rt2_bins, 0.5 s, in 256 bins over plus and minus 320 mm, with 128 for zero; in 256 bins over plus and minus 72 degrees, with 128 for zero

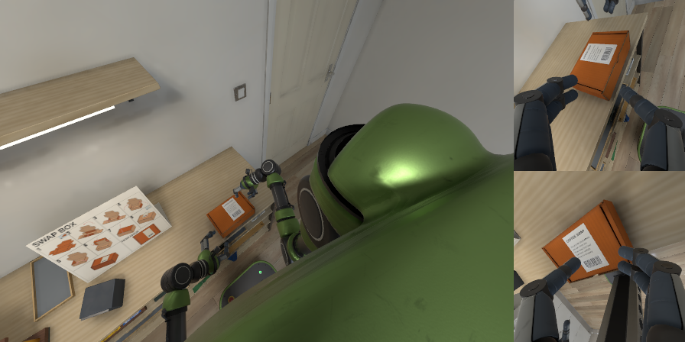R 448 -253 959, 14 29 -95, -41 -85 -33, 52, tips 0 -35 146, 12 34 147, -12 33 147. L 332 -31 979, 54 -62 -57, -84 -33 -43, 60, tips 0 39 145, 12 -38 146, -12 -38 146. Base. Camera 87 -46 1778, 44 -36 -82, -64 -77 0

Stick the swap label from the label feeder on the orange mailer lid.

0 128 128 128 128 128 128 153 128 128 128 128 128 128 128 128 128 128 128 128 128 128 128 133 128 128 128 128 128 128 128 128 128 128 128 128
